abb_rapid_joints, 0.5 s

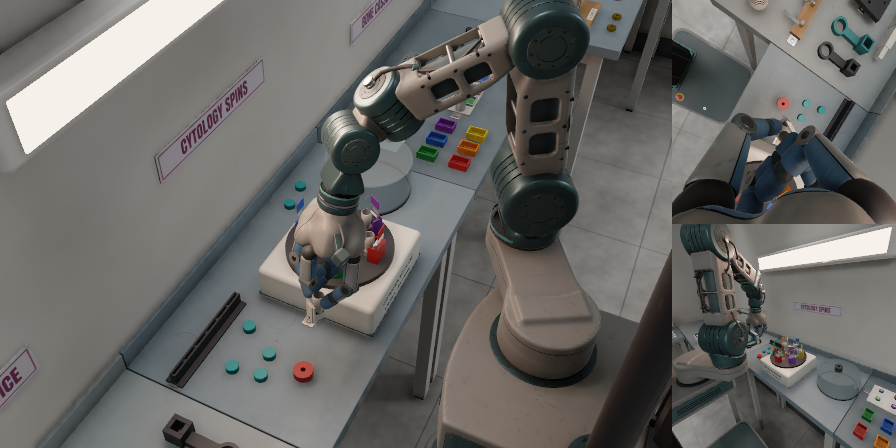R joints 59 -88 0 130 -15 38 53, 395 79 179, 7 28 -96, 97 -23 0, 14, tips 0 -17 158, -23 0 96, 0 16 158, 16 0 128. Torso joints 588. Base. Camera 25 736 1055, 33 -64 -69, -89 -45 -1
MoveAbsJ [59.4,-88.2,-0.4,129.8,-15.3,38.2,53.1], vmax, fine, tool0;
g_MoveTo 13.8;
Set_thumb [0.0,-16.7,157.8];
Set_index [-22.5,0.0,96.4];
Set_middle [0.0,16.1,158.2];
Set_ring [15.6,0.0,127.9];
Set_torso [587.6];
Set_base [0.0,0.0,0.0];

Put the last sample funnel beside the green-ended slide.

MoveAbsJ [64.1,-64.1,9.3,104.8,-43.1,71.5,1.7], vmax, fine, tool0;
g_MoveTo 0.1;
Set_thumb [0.0,-10.9,155.1];
Set_index [-23.4,0.0,97.9];
Set_middle [0.0,7.0,154.2];
Set_ring [18.8,0.0,124.7];
